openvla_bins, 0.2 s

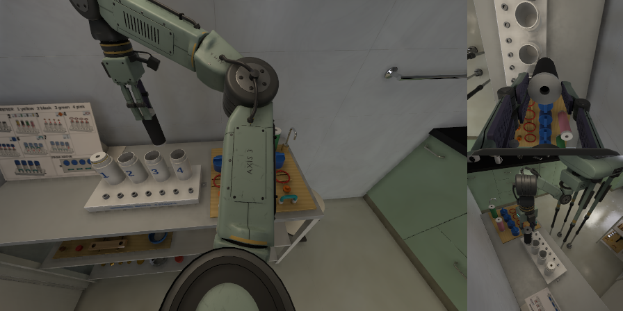R -274 -142 483, 1 71 71, -9 -70 71, 45. Base. Head -5 45. Camera 548, 0 -71 -71

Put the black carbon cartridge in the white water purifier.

95 133 110 128 128 128 76 128 128 128 128 128
